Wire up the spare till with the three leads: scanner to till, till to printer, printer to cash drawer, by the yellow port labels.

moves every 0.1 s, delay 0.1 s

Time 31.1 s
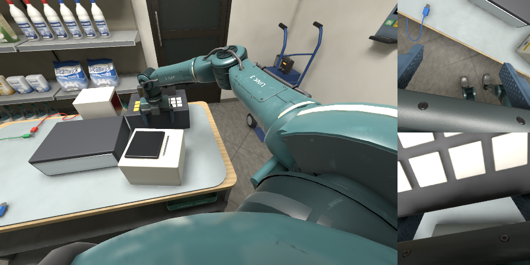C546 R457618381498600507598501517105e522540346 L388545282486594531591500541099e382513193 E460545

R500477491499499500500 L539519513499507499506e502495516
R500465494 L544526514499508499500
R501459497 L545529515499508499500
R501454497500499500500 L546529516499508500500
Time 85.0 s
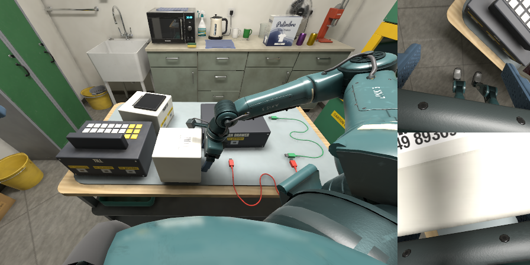C546 R506620333474597500501500600092e589539329 L395547300487597522587500549105e378511217 E471545

R501493500500500501500 L499485500500495500500
R505486500500500500500 L499485500500490500500
R506477500 L499490500500484500500
R505467500500500500500 L499497500500479500500
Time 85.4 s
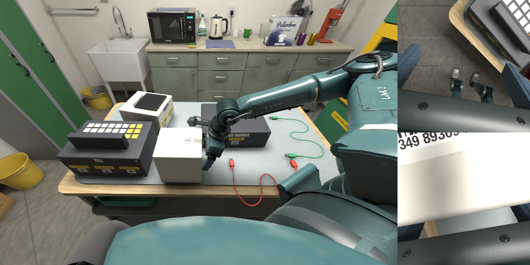C546 R508615333474597500502500600092e593537327 L394541300484597521579500561105e381508219 E471545

R503461500 L499508500500481500500
R501458500 L499515500500486500500
R500456499 L499517500500492499500
R499456499e503485496 L500514500
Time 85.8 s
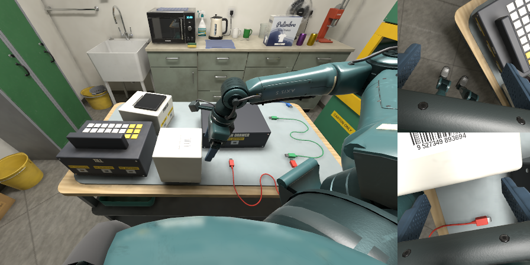C546 R508600333474597501501500600092e596534324 L394545300480597517565500576105e381508220 E471545

R498455502500498500500
R497454506500496500500 L500502500
R493455511500492499500 L500500500
R489456516500489499500
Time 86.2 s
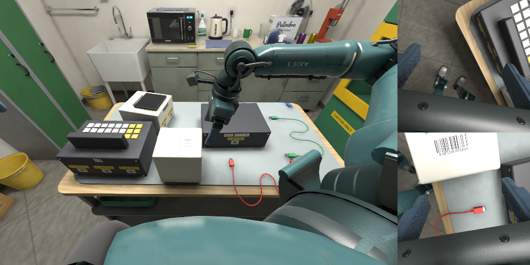C546 R507578335474597499495500600092e595527324 L394548300480597517564500577105e380509220 E471545

R486456520500486500500
R485457522500484500500
R485456524500483500500e474479510
R485458524500484500500e473479509
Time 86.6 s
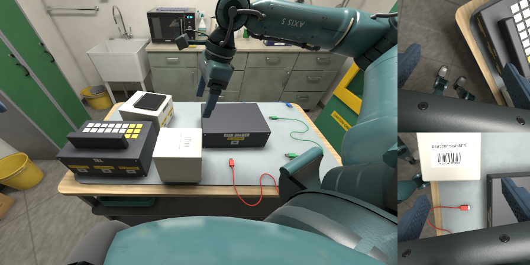C546 R501559344475597493473500596092e585520328 L394548300480597517564500577105e380509220 E471545

R485461523500485500500e472482508
R486466521500485500500e471487508
R489480517500488500500e477492506
R492494512500492501500e486496504
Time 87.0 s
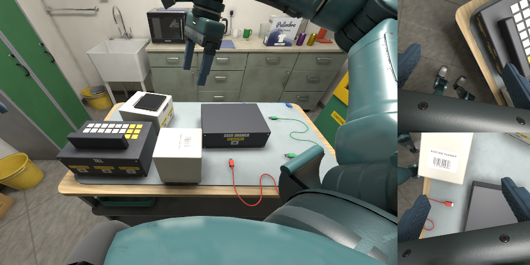C546 R495546353477597488455500589092e573514331 L394548300481597517564500577105e380509220 E471545

R496505507500496500500
R499509503501498500500
R500507501
hold
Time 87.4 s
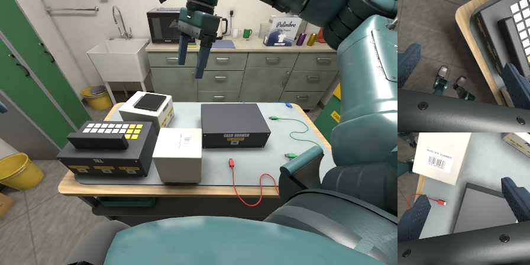C546 R494548355477597487449500586092e572514332 L394548300481597517564500577105e380509220 E471545

hold
hold
B499499500
B498497501
B497495501
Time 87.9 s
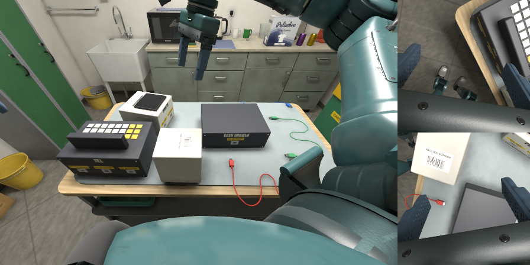C546 R494548355477597487450500586092e572514332 L394548300481597517564500577105e380509220 E471545

B496493501
B494491501
B492489502
B491487502
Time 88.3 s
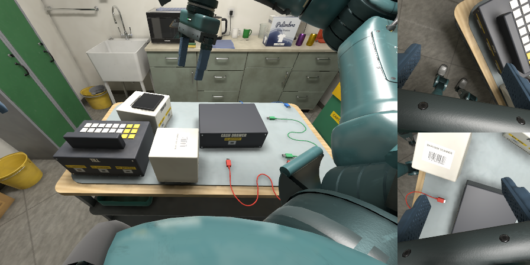C546 R494548355477597487450500586092e572514332 L394548300481597517564500577105e379509220 E471545

B490485502
B489483502
B488481503
B487480503
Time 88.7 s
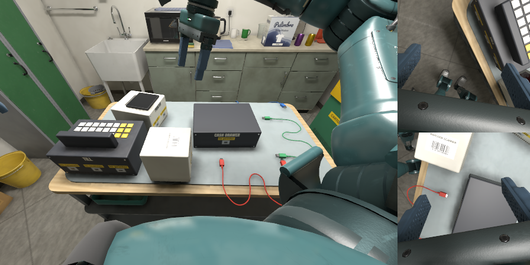C546 R494548355477597487450499586092e572514332 L394548300481597517564500577105e380509220 E471545

B485478504
B484476504
B483474504
B482472504
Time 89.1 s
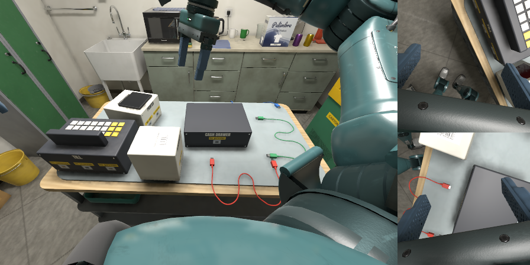C546 R494548355477597487450499586092e572514332 L394548300481597517564500577105e380509220 E471545

B481471504
B480470504
B479468505
B478467505
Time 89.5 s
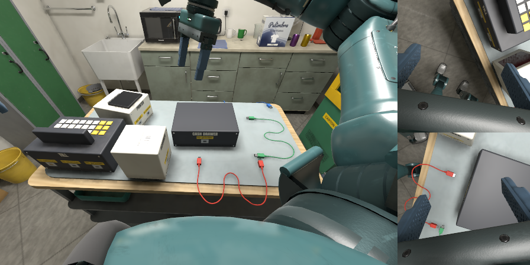C546 R494548355477597487450499586092e572514332 L394548300481597517564500577105e380509220 E471545

B477465505
B477465505
B476463506
B475462506
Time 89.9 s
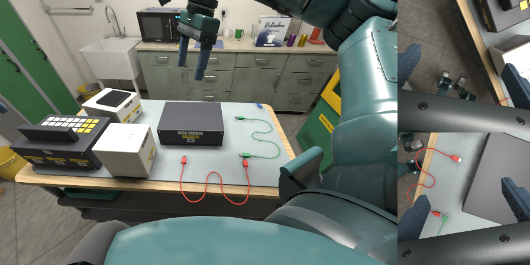C546 R494548355477597487450499586092e572514332 L394548300481597517564500577105e380509220 E471545

B474461506
B474461506
B474461506
B474460506
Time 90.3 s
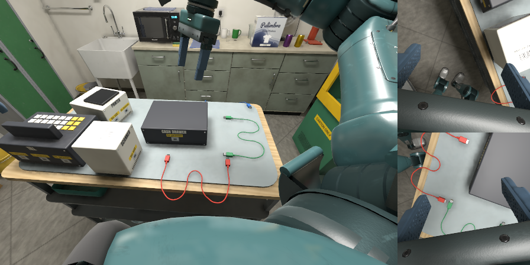C546 R494548355477597487450499586092e572514332 L394548300481597517564500577105e380509220 E471545

B473459506
B473458506
B473458506
B473459506
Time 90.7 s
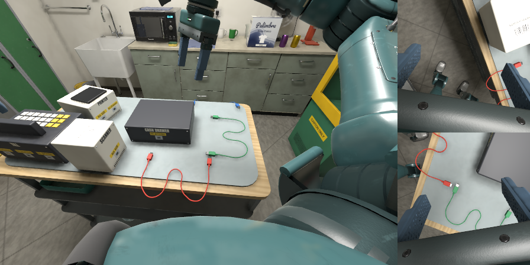C546 R494548355477597487450499586092e570514332 L394548300481597517564500577105e377509221 E471545

B472458506
B472458506
B472458507
B473459507
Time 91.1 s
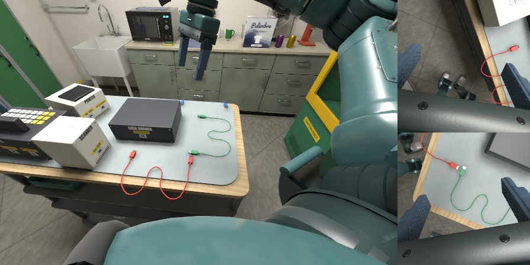C546 R494548355477597487450499586092e570514332 L394548300480597517564500577105e377509221 E471545

B473458506
B473459506
B473460506
B474461506
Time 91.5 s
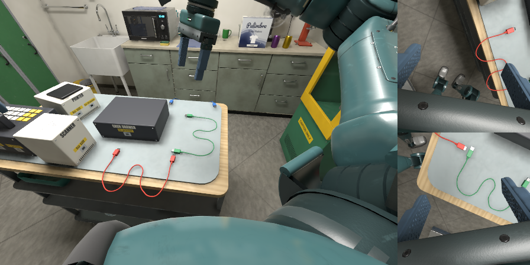C546 R494548355477597487450499586092e570514332 L394548300480597517564500577105e377509221 E471545

B475461506
B475462506
B475462505
B476463505
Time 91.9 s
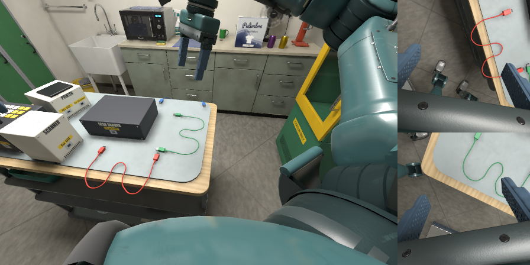C546 R494548355477597487450499586092e570514332 L394548300480597517564500577105e378509221 E471545

B477465505
B477466505
B478467505
B480468505
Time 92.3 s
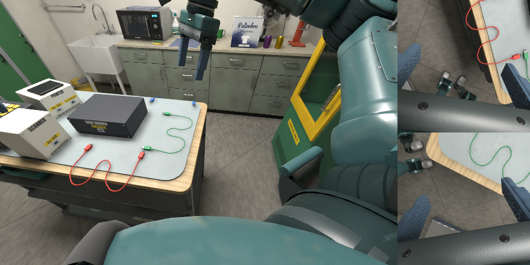C546 R494548355477597487450499586092e572514332 L394548300481597517564500577105e380509220 E471545

B481470505
B481472504
B482474504
B483475504
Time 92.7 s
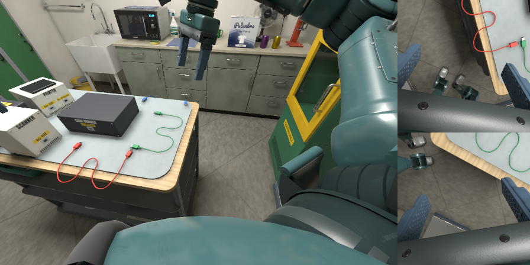C546 R494548355477597487450499586092e571514332 L394548300480597517564500577105e378509221 E471545

B484476504
B486478503
B487480503
B488482503
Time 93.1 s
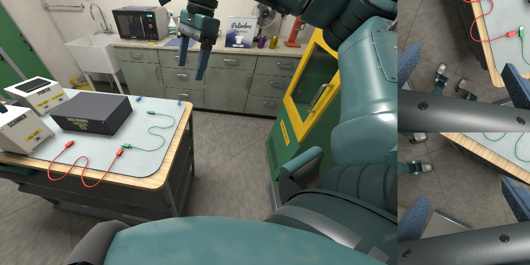C546 R494548355477597487450499586092e572514332 L394548300480597517564500577105e380509220 E471545

B489484502
B491486502
B492487502
B493489502
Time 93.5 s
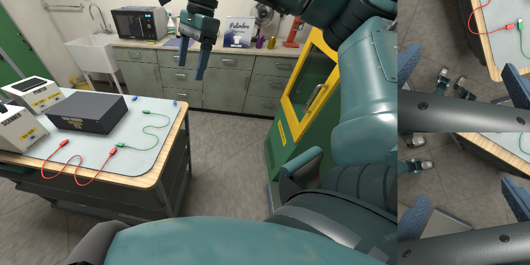C546 R494548355477597487450499586092e572514332 L394548300481597517564500577105e379509220 E471545

B494492501
B496494501
B497496500
hold
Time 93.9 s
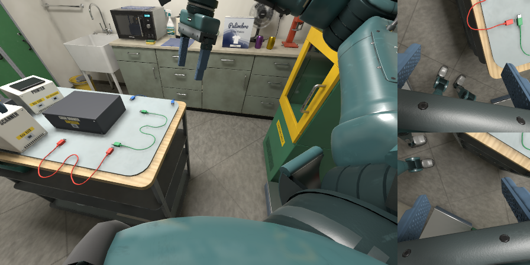C546 R494548355477597487450499586092e572514332 L394548300481597517564500577105e380509220 E471545

hold
hold
hold
B501499500
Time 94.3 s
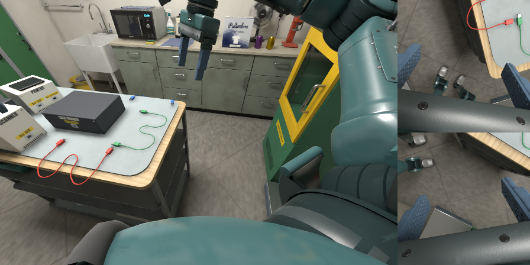C546 R494548355477597487450499586092e572514332 L394548300481597517564500577105e380509220 E471545

B502497501
B504494502
B505492502
B507490502
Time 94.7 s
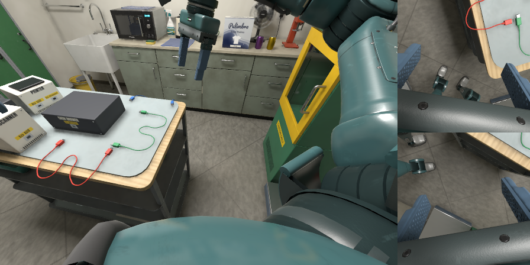C546 R494548355477597487450499586092e572514332 L394548300481597517564500577105e380509220 E471545

B508489503
B510487504
B511484504
B512482504
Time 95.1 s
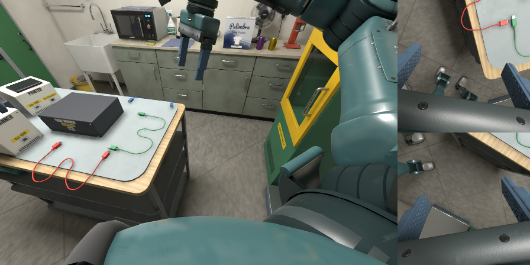C546 R494548355477597487450499586092e572514331 L394548300481597517564500577105e380509219 E471545

B514481505
B515479506
B517477506
B518475507
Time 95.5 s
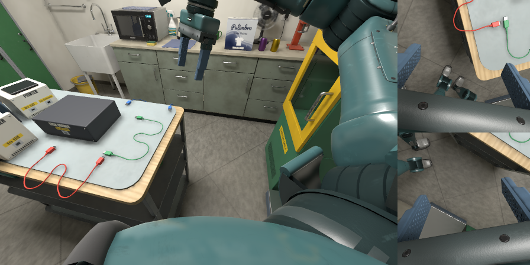C546 R494548355477597487450499586092e572514330 L394548300481597517564500577105e380509219 E471545

B519474507
B520472507
B521471508
B523469509
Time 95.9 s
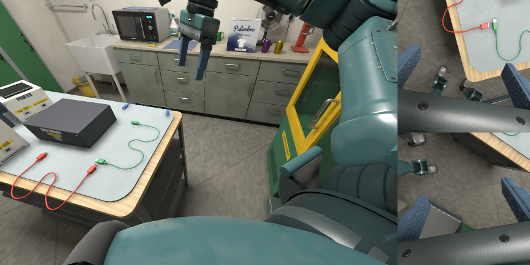C546 R494548355477597487450499586092e572514330 L394548300481597517564500577105e379509219 E471545

B523468509
B524466509
B525466509
B527464509
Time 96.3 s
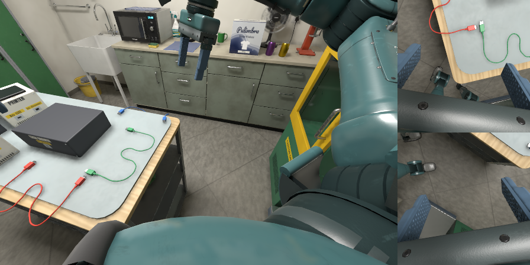C546 R494548355477597487450499586092e572514330 L394548300481597517564500577105e379509219 E471545

B527463510
B527462510
B528461510
B529461510
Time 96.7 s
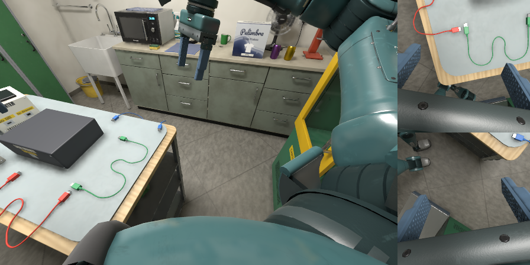C546 R494548355477597487450499586092e572514332 L394548300481597517564500577105e380509220 E471545

B529461511
B530460511
B530459511
B530458511
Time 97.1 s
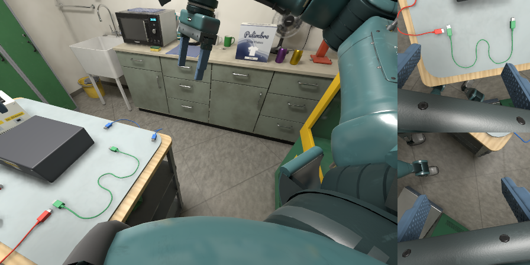C546 R494548355477597487450499586092e572514332 L394548300481597517564500577105e380509220 E471545

B530458511
B530459511
B530459511
B530459511
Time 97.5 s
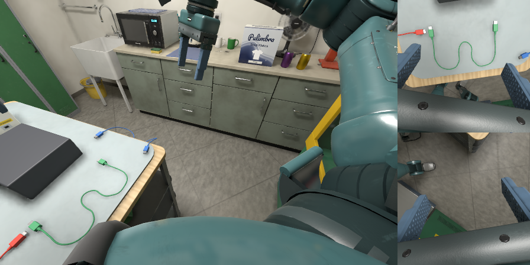C546 R494548355477597487450499586092e572514332 L394548300481597517564500577105e380509220 E471545

B530459511
B530460511
B529460511
B529460511
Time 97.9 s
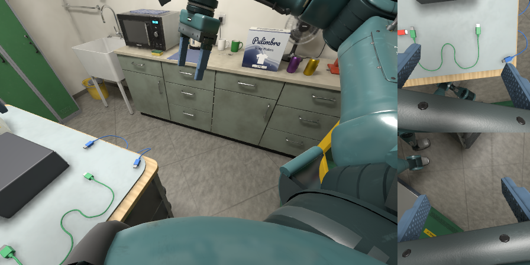C546 R494548355477597487450499586092e572514332 L394548300481597517564500577105e380509220 E471545

B529461511
B528462510
B527462510
B527463510
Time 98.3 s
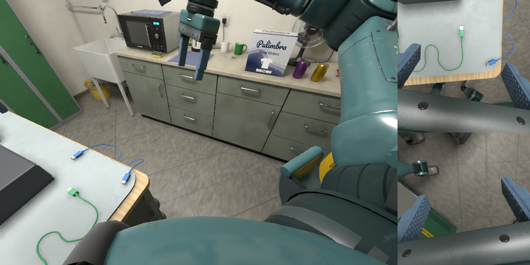C546 R494548355477597487450499586092e572514332 L394548300481597517564500577105e380509220 E471545

B526465510
B525466509
B524466509
B523468508
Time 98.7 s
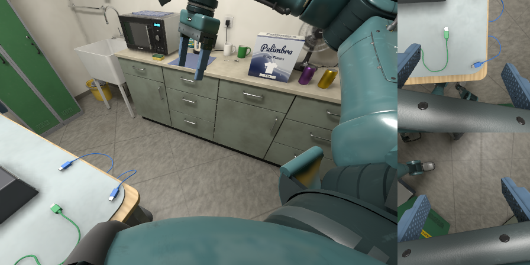C546 R494548355477597487450499586092e572514330 L394548300481597517564500577105e379509219 E471545

B522470508
B521471508
B520472508
B519474507
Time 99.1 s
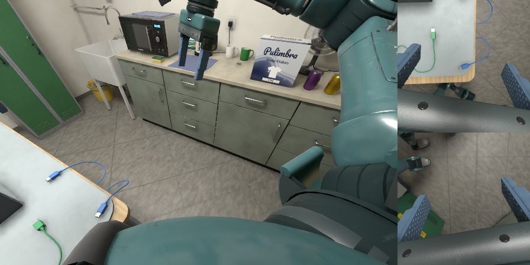C546 R494548355477597487450499586092e572514332 L394548300481597517564500577105e380509220 E471545

B518476506
B516477506
B515479506
B514481505
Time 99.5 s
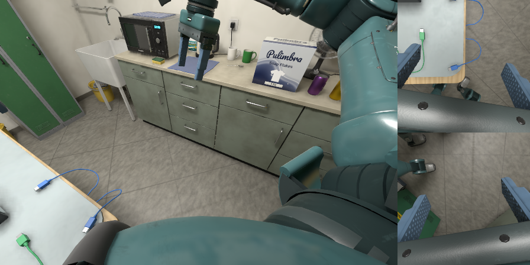C546 R494548355477597487450499586092e572514331 L394548300481597517564500577105e380509219 E471545

B512483504
B510485504
B509487504
B508489503
